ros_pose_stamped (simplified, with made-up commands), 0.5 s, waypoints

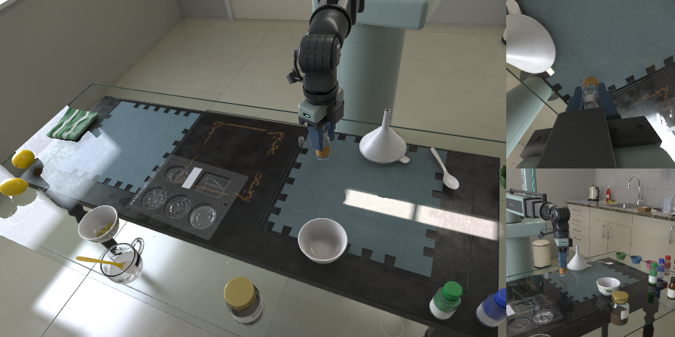R 630 146 65, 0 0 -100, 98 -19 0, 31. Camera 1136 413 628, -47 -48 -74, -55 82 -18
pose: {position: {x: 0.6301, y: 0.1464, z: 0.0654}, orientation: {x: 0.772, y: 0.636, z: 0.001, w: 0.000}}
gripper: {position: 0.0306}

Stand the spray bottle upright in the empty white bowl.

pose: {position: {x: 0.6776, y: 0.1700, z: 0.1222}, orientation: {x: 0.772, y: 0.636, z: 0.002, w: 0.000}}
gripper: {position: 0.0278}
